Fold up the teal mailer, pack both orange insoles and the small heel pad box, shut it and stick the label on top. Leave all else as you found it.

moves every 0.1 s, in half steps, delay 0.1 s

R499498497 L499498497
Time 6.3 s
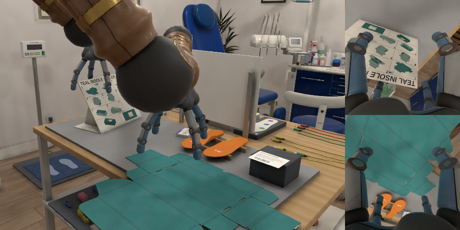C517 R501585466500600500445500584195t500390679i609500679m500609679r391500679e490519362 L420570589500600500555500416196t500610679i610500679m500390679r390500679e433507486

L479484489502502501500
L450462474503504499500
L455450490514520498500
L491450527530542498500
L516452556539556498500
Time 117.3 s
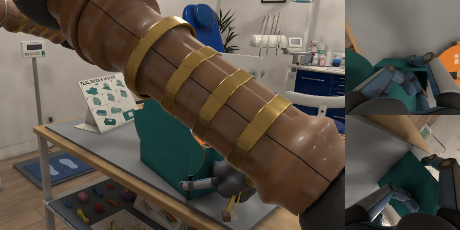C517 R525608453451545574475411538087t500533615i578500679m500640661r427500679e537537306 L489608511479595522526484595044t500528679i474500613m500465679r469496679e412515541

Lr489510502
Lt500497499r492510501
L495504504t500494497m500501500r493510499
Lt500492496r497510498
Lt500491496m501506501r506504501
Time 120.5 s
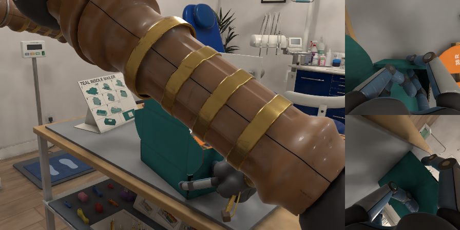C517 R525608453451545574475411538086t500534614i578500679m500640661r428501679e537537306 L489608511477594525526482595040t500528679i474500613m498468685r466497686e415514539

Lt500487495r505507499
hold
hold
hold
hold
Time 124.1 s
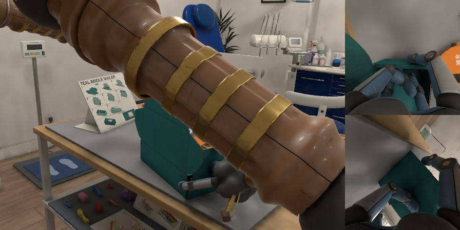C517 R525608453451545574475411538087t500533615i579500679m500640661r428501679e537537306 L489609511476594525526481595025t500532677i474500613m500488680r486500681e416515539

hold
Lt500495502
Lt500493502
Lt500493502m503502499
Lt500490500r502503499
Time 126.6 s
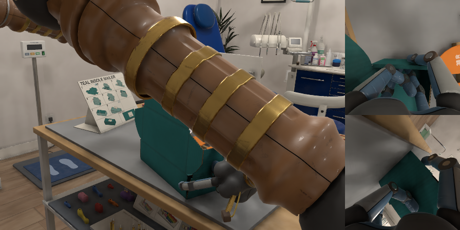C517 R525608453451545574475411538086t500534614i579500679m500640661r429501679e537537306 L489609511477594525526481595019t500532678i474500613m501493677r489504679e415515539

Lt500485496m499497502r509492496
Lt500493500r500498500
Lt500486495
Lt500490495
Lt500495497m499503499
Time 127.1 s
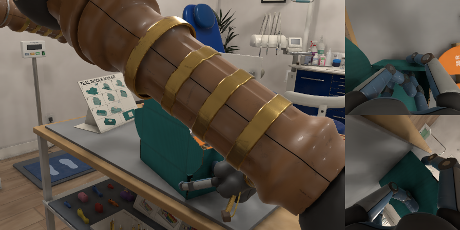C517 R525608453451546574475411538087t500533615i579499679m500640661r429501679e537537306 L489609511476594525526481595018t500525678i474500613m500487680r488499680e415515539

Lt500500498m500506497r504501498
Lt500500497m500509495r507502497
Lt500497496m500511494r507502497
Lt500494496m500508495r504500498
L497498501497500496500t500491497m500503498r502499499
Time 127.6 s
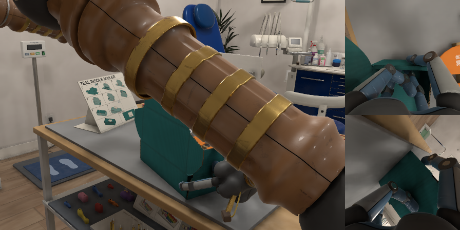C517 R525608453451545574475411538087t500533615i579499679m500640661r429500679e537537306 L489609511476594525526481595019t500528677i474500613m500490679r489501680e416515539

L496500503485500490500t500489498m500501499
L494500503474498484500t500491500
L494500503472498481500t500491501m499503499r503500498e436520523
L495502502474498482500t500493500m499506497r505501497
L496504503474498484500t500495499m499508497r506502497
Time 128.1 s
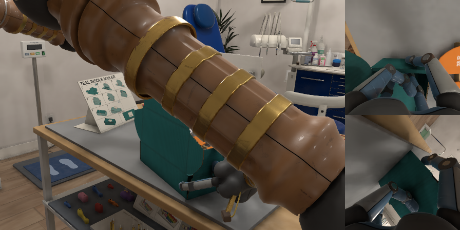C517 R525608453451546574475411538087t500533614i579499679m500640661r429500679e537537306 L489609512488599508523495597017t500523680i474500613m500487680r488499680e401519544

L497508501480500487500t500499496m499509496r507502496
L498512499489500492500t500508499i500500501m499510496r508502496
L498518499493500496500t500511500i500501503m499509496r510502496
L498522499495500497500
L496524503t500491496i502500506m499499500r500498500
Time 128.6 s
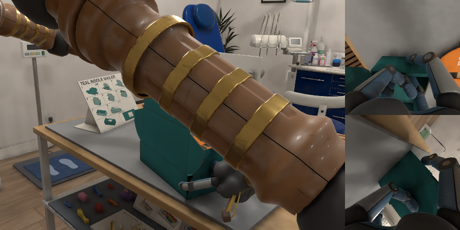C517 R525608453451545574475411538087t500533614i579499679m500640661r429500679e537537306 L489610511496600494522506597022t500533679i472500609m502492679r491503679e393523546

Lt500489496i504501511
Ri498501500r492500500 Lt500490496
Ri497502500r487500500 Lt500488494i504502512
Ri496503500r485500499 Lt500487493i504504512
Ri495504500r495500500
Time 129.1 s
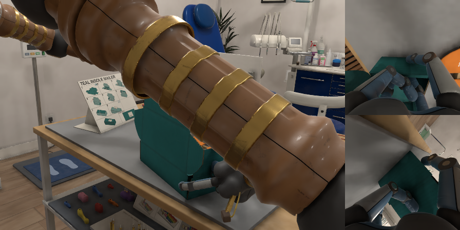C517 R525608453451545574475411538087t500533614i578500679m500640661r420500679e537538306 L489611511497600494522506597018t500526677i472499606m501489680r489501680e393524546

Ri494503500r503500500 Lt500493496
Ri494502501r506500501 Lt500498498i504505512
R505496491i494499501 L498514499t500503499
R513494471500504500500i495497501r503500500 L498508499
R520490457i497495500e480488465 L499506502i502500509
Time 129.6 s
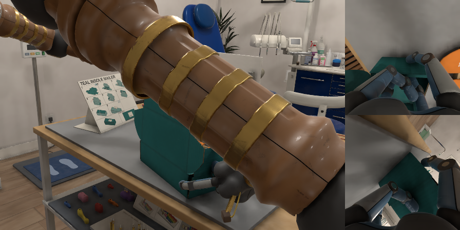C517 R526607450451545575475411538087t500533615i574501680m500640661r422500679e535537304 L489610511497600495522506597021t500529677i473501607m501489680r489501680e393524546

R523486451500504500500i501494499e481480463 L498506504i504498512
R521486459498502499500i504499499e487482473 Li504497512
Ri506502499
R500496496i503503500 Lt500499499i504499512
Li504501512
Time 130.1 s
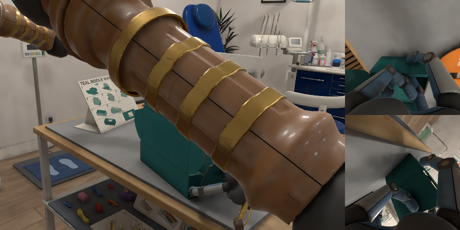C517 R531605442453546575476411539087t500533615i578499679m500640661r423500679e532534297 L489610511496600494522507597021t500529676i473498609m501489680r489501680e393523546

L497498501
hold
Li501501501
Li501502499
Li501503499
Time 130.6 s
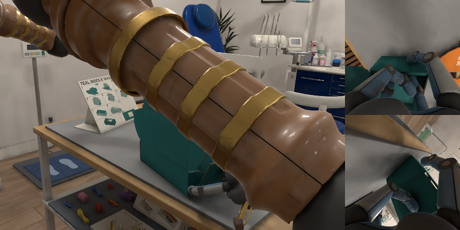C517 R531605442453546575476411539087t500533615i578500679m500640661r423500679e532534297 L489610512496600494522507597021t500529676i474499612m501489680r489501680e393523546

L496504498i502503501
R507492486498500499500 L496504498t500499499i502502503
R523480460497500496500 L496508500i502501506
R533470441496500495500e492458469 L494510499
R536468435493500496500e494450468 L494512499i500499504
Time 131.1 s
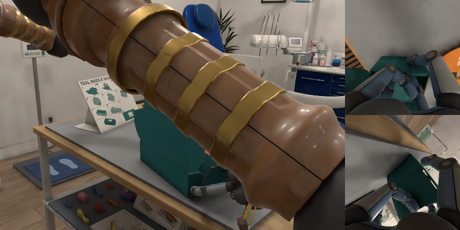C517 R534602436454548575474412540087t500533615i578500679m500640661r423500679e530528292 L489610511496600494522507597021t500529675i474501609m501489680r489501680e393523546

R535470442494498495500e494456472 L493514501t500499499i501498507
R530470450496496491500e495464479 Lt500499498i502496509
R525472461498490486500e499470488 Li504496512
R518478474503482481500e505480498 Li504496512
R511480483505478478500
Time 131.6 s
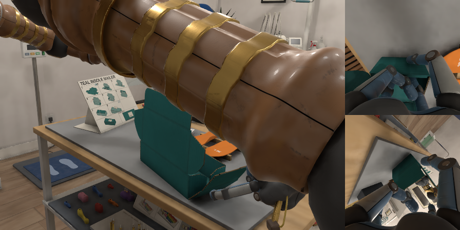C517 R543595422455555570464417542087t500533615i578500679m500640661r423500679e529518287 L489610512497600494522507597021t500528673i472499608m501488680r489500680e393524546

R504488493503486486500 L495510497500500500500i504500512
Li504502512
R497498501500498500500 Li504504512
Lt500500499i504505512
Lt500499498i504505512
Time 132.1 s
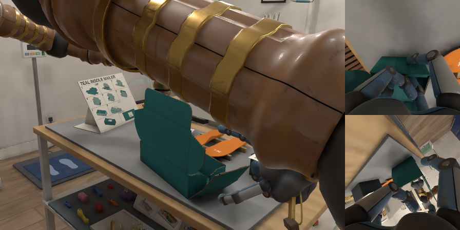C517 R544593420454557567453419537087t500533615i578500679m500640661r423500679e529517287 L489610511497600494522507597022t500530674i472500609m501489680r489501680e392524546

Lt500499498
Li504504512
L497500501500500500500t500499498i504502512
Li504501512
Li502498501
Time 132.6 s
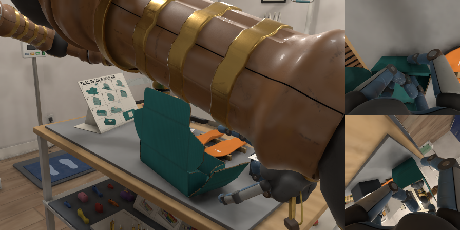C517 R544593421454557567454419537087t500533615i578500679m500640661r423500679e530517287 L489609511497600494522506597024t500532673i473502613m501489680r489501680e392523546

L497504501i503496500
Lt500499498i503496500
R499496497502498496500 Li503496503
R502490492504490488500 L496506500t500500498i503498506
R506484489503482481500 L495508502i502501509
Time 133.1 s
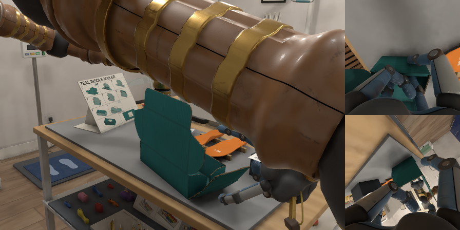C517 R545592420454558567449421534087t500533615i578500679m500640661r423500679e529517287 L489610511497600494522507597023t500531670i475497610m501489680r489501680e392524546

R508482489505480478500 L495510502499500502500t500500498i502504509
R506482488505480478500 L496512503i502504510
R509480487505480478500e508482502 Li503505510
R511480488506478476500e510480503 Lt500499498
R507486490506476476500e506486501 L497514505t500499497i503505510
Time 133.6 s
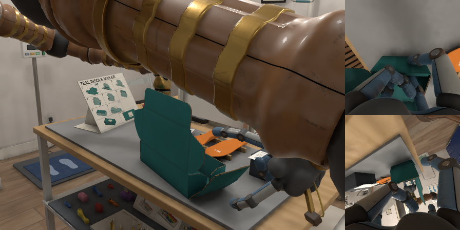C517 R547588416454565561430431520087t500533615i578500679m500640661r423500679e530512286 L489610511496600494522507597023t500532669i474499611m501489680r489501680e393524546

R506496492507478479500e504496502
R502518496506486488500 Lt500499497
R499532502507494495500 Li504505510
R498522504 Lt500499497i504505511
L497514505497502501500
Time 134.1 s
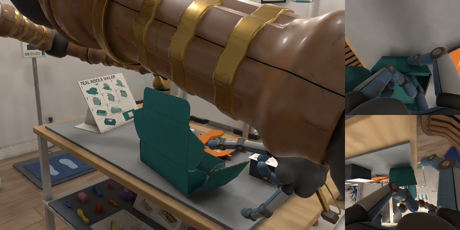C517 R549592415455567559420441505087t500533615i578500679m500640661r423500679e530516287 L489610511497600494522507597024t500532665i474501611m501489680r489501680e392524546

hold
hold
Rt500494521i486500500m500498501r514500500 L498514504
Rt500490526i494500503m500489508r509500502
Rt500489526i494500503m500487509r508500502
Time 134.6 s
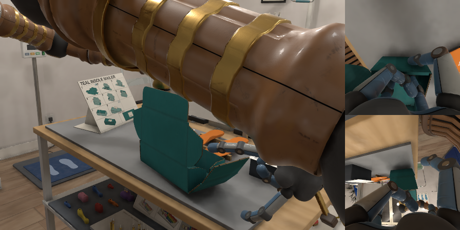C517 R549592415455567559420441506088t500529632i570500680m500637662r431500679e530516287 L489610511497600493523507597024t500532664i474501611m501489680r489501680e392524546

Rt500490512i485500499m500486509r508500502
Rt500491508i485500499m500486508r510500501
Rt500491506i485500498m500486507r511500500
Rt500490508i486500497m500485507r511500500
Rt500490508i486500497m500485506r511500500
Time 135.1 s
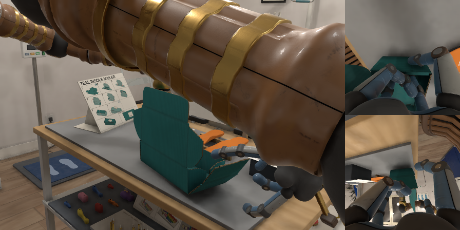C517 R549592415455567559420441506083t500515648i555500680m500617674r442500681e530516287 L489610511497600493523507597024t500532664i474501611m501489680r489501680e392524546

Rt500489508i486500496m500485505r510500499
Rt500489508i486500496m500485505r511500499
Rt500488508i487500495m500485504r511500499
Rt500487508i487500495m500485504r510500499
Rt500503502i494500501m500500498r509500499
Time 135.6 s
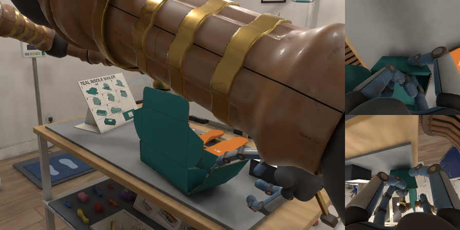C517 R549592415455567559420441506078t500495662i532500672m500593683r459500680e530516287 L489610511497600493523507597024t500532664i474501611m501489680r489501680e392524546

Rt500499506i494500501m500485502r506500499
Rt500488505i488500493m500485501
Rt500488505i487500493
Rt500488505i488500493m500485501
Rt500495502i488500492m500485500
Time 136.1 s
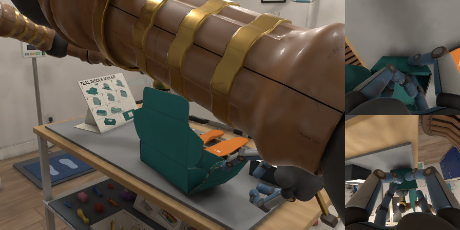C517 R549592415455567559420441506072t500485669i519500667m500577684r465500679e530516287 L489610511497600493523507597024t500532664i474502611m501489680r489501680e392524546

Rt500497500i489500492m500485500
Ri489500492m500485499
Rt500491507i490500491m500485498
Rt500492508i490500491m500485498
Rt500493507i490500491m500485497
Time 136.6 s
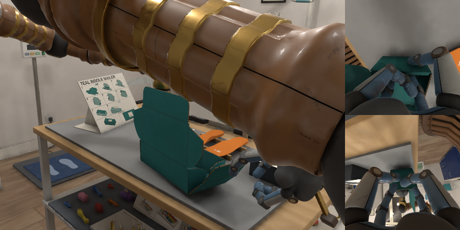C517 R549592415455567559420441506057t500475677i501500654m500552683r465500679e530516287 L489610511497600493523507597024t500532664i474502611m501489680r489501680e392524546

Ri491500490m500486497
Ri491500490m500487497
R495504504i492500490 L496514503499500502500
R486528522504500502500i493500489 L496512503501500503500
R477550544505500503500i493500489e512546529 L499512502503500504500
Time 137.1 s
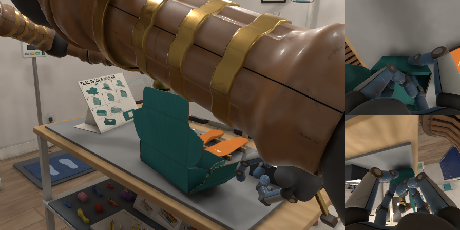C517 R548593416455567559420441506043t500473679i489500641m500536679r465500679e530519288 L489610511496600494523507597024t500532664i474502611m501489680r489501680e393524546

R469540554504500502500i494500489e519534533 L500512500503500504500
R466514552502500501500i494500489e519518528 L499512502503500504500
R465494549502502501500i495500489e517508523 L497512501504500505500i500498502
R466486548502502501500i495500489e518504521 L497512501504500505500t500499498i500496502
R467484546504500502500i495500491e517506523 Li500496503
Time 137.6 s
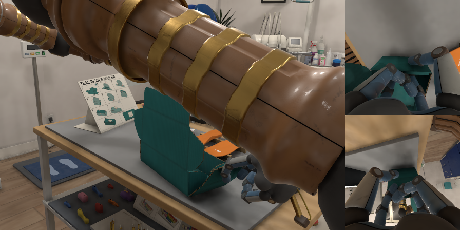C517 R539598431453563562421438504042t500473679i480500623m500535679r465500679e535524295 L489610511493600499522503597023t500531664i473500610m501489680r489501680e396522545

R467484546504500502500i495500492 L498508499t500500498i501496507
R468486544504502502500i496500494 L496508498i503497511
R470490541 Li504500512
R481494524 Li504503511
R491496509 Li505505509
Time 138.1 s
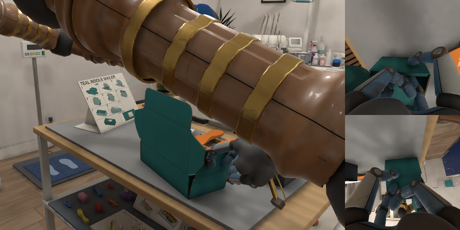C517 R533596442453561563422437503042t500473679i474500614m500535679r465500679e538526300 L489610511492600498522504597024t500532662i472498612m501489680r489501680e397522545

Lt500499499
Li505505507
L497500501t500498498i505504507
Rr499501499
R497498501 Li503501505
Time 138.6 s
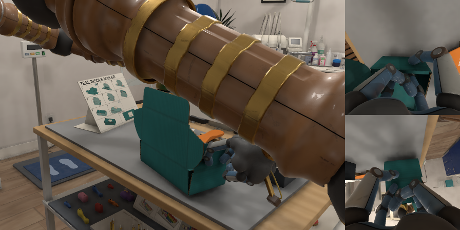C517 R532595442453561563422437503042t500473679i474500614m500534679r466500679e538526300 L489610511492600498522503598026t500534663i475502614m501489680r489501680e397522545

Lt500498497i502499505
Rm500501500r500500501
hold
R485500519498500499500r500499501 L496506498
R469504547496500498500r500499501 L496510498
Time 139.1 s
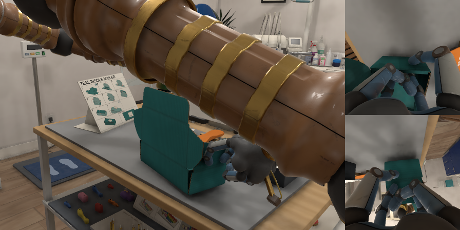C517 R531595444453562563422437503042t500473679i474500614m500535679r466500679e539526302 L489610511492600498522503598026t500534661i475501614m501489680r489501680e397522545

R467506550492498494500e550476555 L496512500501502498500
R475508534487498486500r498501501e554452556 Li499499500
R483510520481498481500r492505503e559430560 Lt500499498
R486512513474496477500r486508505 L496510500500500500500i499499503
R489512512469496477500m500499500r486509504 Lt500500498i500500505
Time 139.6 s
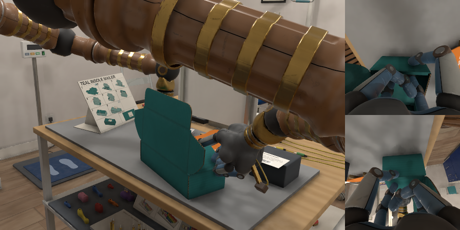C517 R527598451459574554416447509043t500473679i474500614m500535679r468500678e554511317 L489610511493600499523503597025t500533660i473500610m501489680r489501680e397522545

R492508511468498479500r487504504 Lt500500498i501500508
R491508509468498479500r494497502 Li503501511
R492508507468496479500t500501499r503492499 Li504502511
R495506506476496485500r509494497
R496504503489498492500t500502499m500501501r510497497 Lt500499499i505502508
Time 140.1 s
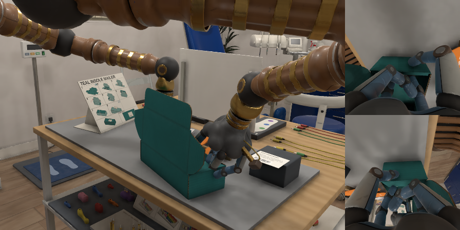C517 R526601453474592529407468519041t500473679i474500614m500534679r456502681e565494340 L489610511493600499522503597025t500533658i472500613m501489680r489501680e397522545

Rt500502499r514496495 Lt500499498i505502507
Rr514495495 Li505502506
R497498501500500500500 L498498499500500500500i505502507
L497498501t500499498i505501509
R498500499t500499501r500499501 Li503500509
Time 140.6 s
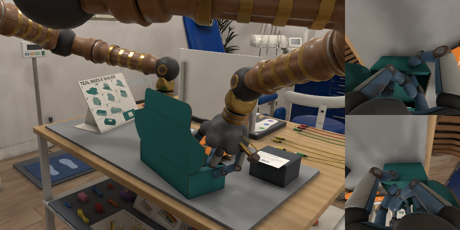C517 R526601453476593527407470519042t500473678i474500614m500535680r466500678e565493341 L490609511493600499522502597026t500534657i476501614m501489680r489501680e397522545

Rm500499499r498499501 Li498499500
Rt500500501r498498502 Lt500499498i497498499
Li496498497
R496506503489500494500t500502500r498497502 L496504500t500500498i497498497
R495510504476498485500 L496504500i499499499
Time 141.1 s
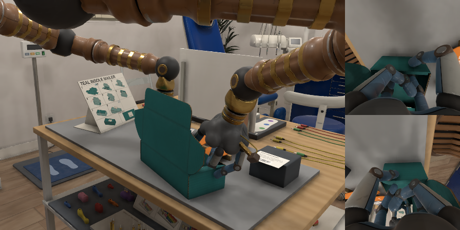C517 R526601453477594525406472520041t500473679i474500614m500534679r465501679e566492344 L489610511493600499522502597025t500534655i472499612m501489680r489501680e397522545

R492514507467498481500t500502499r499495501 L495506502t500499498i502501501
R492516507469498482500 L495506502i503502502
R494510503481498490500 Lt500500498i505504505
R499494497509500505500t500498500r503501497 L498498499t500500498i505504506
Rr504503497 Li504504508
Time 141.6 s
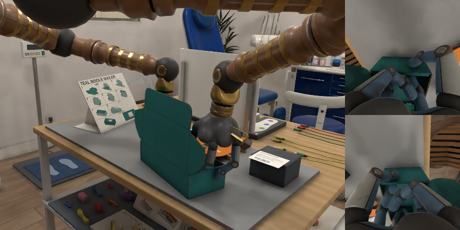C517 R525603454488599507403486522041t500473679i474500614m500534679r463498680e568488358 L489610511493600499522502597026t500534653i473499608m501489680r489501680e397522545

Rr504504497 Lt500498498i504504511
Rr506502497 Li504502511
Rt500502499r506499498 Lt500498497i504500511
R496500500496500498500t500504499r505496499 Li504498511
R496506500486500493500t500506498r503493501 L497506501
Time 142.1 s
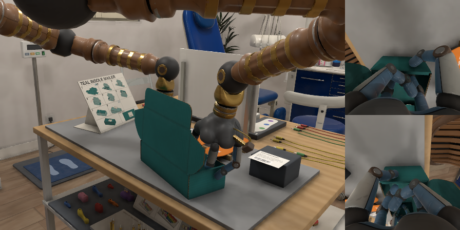C517 R526603454485598512404483522042t500472679i474500614m500534679r467503677e568488357 L489610511493600499522502597027t500535652i474501612m501489680r489501680e397522545

R494512503477500488500t500507498r502490501 L496508500
R492514507472498485500r501490502 L493510501
R492514507469498482500e494488614 L493510501498500499500i500499501
R492514507470498480500t500496501r496505500e488488622 Lt500499498
R494514508467496481500t500493502r494510499e480494625 Li500499502
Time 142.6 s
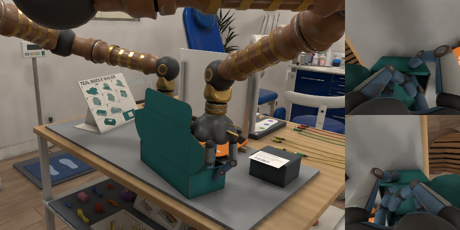C517 R525606454498599490403500523039t500476678i474500614m500534679r467495680e567484383 L489610511493600499522503597026t500534650i473500610m501489680r489501680e396523545

R495516506467496481500t500492502r494510499 Li501499507
R494516503469498482500r496508498 Li502500509
Rt500501499r498501499 Li504501512
Rt500504499m502501501r502493500 Li504501512
R502500496499500497500t500505499m501500500r504491501 Li504502511
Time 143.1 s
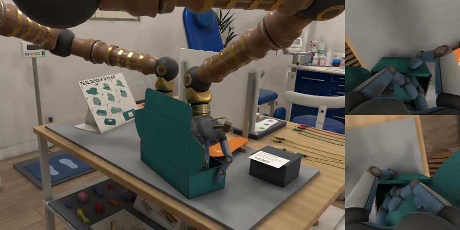C517 R524608454511594468403518519046t500469679i474500614m499535679r462507678e563485402 L489610511493600498522503597025t500533649i472500611m501489680r489501680e396522545

Rt500509498m502500500r506490501 Li504502511
Rt500511497m503500500r506490500 Lt500499499i505502510
R498500499500500500500t500512496m504499500r506490500 L497500501t500499498i505501509
Rt500513494m503498500 Li505501508
Rt500513493 Li505500507
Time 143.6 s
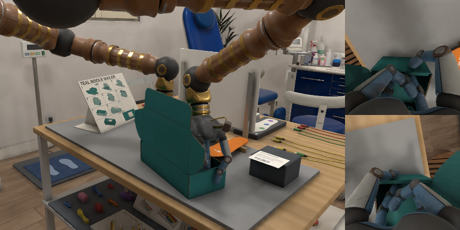C517 R525608454512594469403518518043t500472680i474500614m501536679r466503680e563485402 L489610511493600499522503597026t500534648i473500613m501489680r489501680e396522545

Rt500513492m502497500 Lt500499498i505500506
hold
R498502499496500498500t500500499m499499499r499497499
R499504497495500497500r498495498 L496508498
R500504496494498495500t500502499m498499498r496493499 L497510496
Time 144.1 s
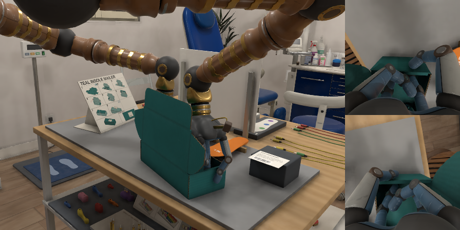C517 R525608454511594469403517519044t500471679i474500614m500535679r465502679e563485402 L489610511493600499522503598026t500534647i475500612m501489680r489501680e397522545

Rt500504498r497491498 Li499500502
Rt500507497m500499499r499490499 L496510498t500499499i498500503
Rt500509496m502498500r501490500 Lt500499498i498500502
Rt500511496m503499502r505491501 Li499500504
Rt500502500m501494501r506500501 Li501500508
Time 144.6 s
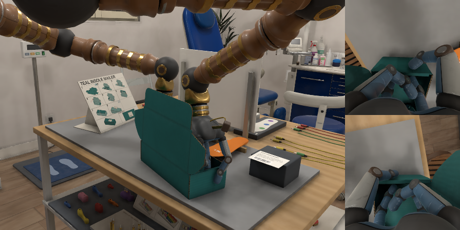C517 R525609454513594467403519517043t500472679i474500614m499535678r463500678e562485404 L489610511493600499522503597025t500533645i472500609m501489680r489501680e396523545

R501502498498502499500t500504499m502494501r506500501 Lt500500499i504500512
Rt500505498m503494501r506499501 Lt500499498
Rt500507496m504494500
Rt500509495m505494501r506496501
Rt500511493m506494500r506494500 Lt500499497i505501509
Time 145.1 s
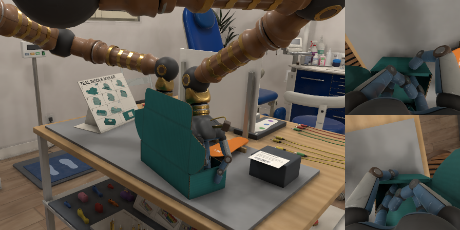C517 R525608454512594468404519519042t500471680i474500614m499533681r466502681e563485403 L489610511493600499522503598026t500534645i472500611m501489680r489501680e396523545

Rt500513492m507494500r506492500
hold
hold
hold
hold
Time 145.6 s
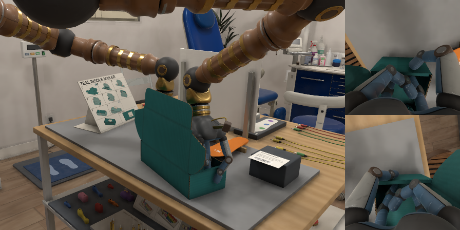C517 R525609454512594468404519519039t500473678i474500614m501532683r468501682e563485403 L489610511493600499522503598027t500535644i473500610m501489680r489501680e396523545

hold
Rt500500502m499492499r506499500
Rt500499503m498494500
Rt500500504
Rt500502502m501497500
